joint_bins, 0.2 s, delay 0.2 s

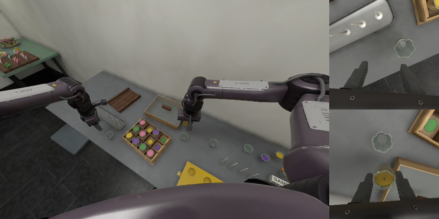R joints 86 45 -104 105 -72 -15 164, 471 -189 983, 14 -3 -99, 25 97 0, 40. L joints 98 42 -126 78 -61 12 -124, 545 311 970, 0 0 -100, -95 -31 0, 58. Torso joints 864. Base. Head -9 52. Camera 132 -11 1568, 61 -9 -79, -15 -99 0

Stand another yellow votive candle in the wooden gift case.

126 98 132 107 124 131 125 80 128 128 128 128 128 128 128 134 128 128 128 128 128 128
